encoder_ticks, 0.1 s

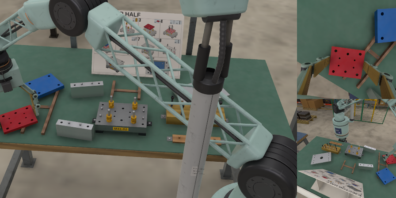R joints -61 62 65 -3 58 33, 517 835 22, 0 -10 -100, 49 -87 8, 138. Torso joints 163. Base. Camera -619 326 1069, 78 -1 -63, 3 -100 5
1358,2752,2792,2013,2705,2425,138,163,0,0,2048

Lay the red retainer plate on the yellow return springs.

1358,2752,2792,2013,2705,2425,120,163,0,0,2048
